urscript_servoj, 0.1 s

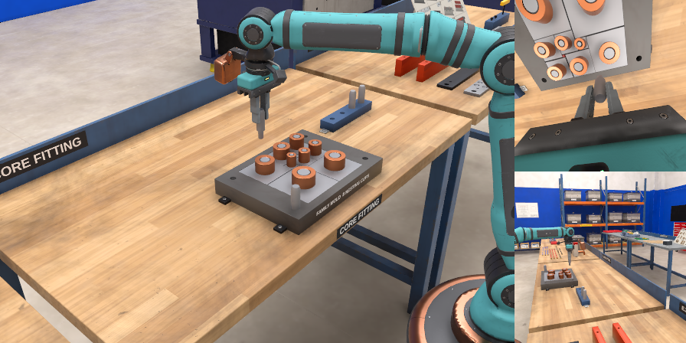R joints -26 8 83 0 89 27, 673 296 1034, 1 -1 -100, 2 100 -1, 21. Camera -150 1231 1619, 57 -64 -51, -75 -66 -2
servoj([-0.4530, 0.1383, 1.4451, -0.0084, 1.5525, 0.4693])
rq_move(206)

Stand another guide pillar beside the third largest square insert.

servoj([-0.5450, 0.1945, 1.3896, -0.0038, 1.5507, 0.5618])
rq_move(255)
